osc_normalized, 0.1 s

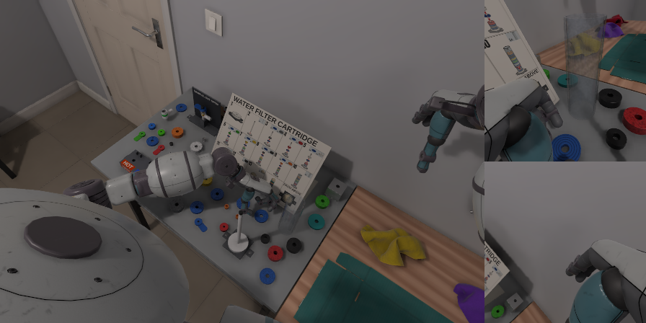R 616 -437 566, 0 0 -100, 100 0 0, 119, tips 21 -14 152, 30 130 154, 6 130 155. L 599 -115 36, -40 -23 -88, -50 87 0, 34, tips 24 -21 139, 23 -95 140, 9 -55 93. Base. Camera 69 -169 1063, 57 15 -81, 31 -95 4

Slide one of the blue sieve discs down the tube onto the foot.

[0.000, 0.000, 0.000, 0.000, 0.000, 0.000, -1.00, 0.000, 0.000, 0.000, 0.000, 0.000, 0.000, 0.000, 0.000, 0.000, 0.007, -0.010, -0.042, 0.000, 0.000, 0.000, 0.44, 0.000, 0.000, 0.000, 0.000, 0.000, 0.000, 0.000, 0.000, 0.000, 0.000, 0.000, 0.000]
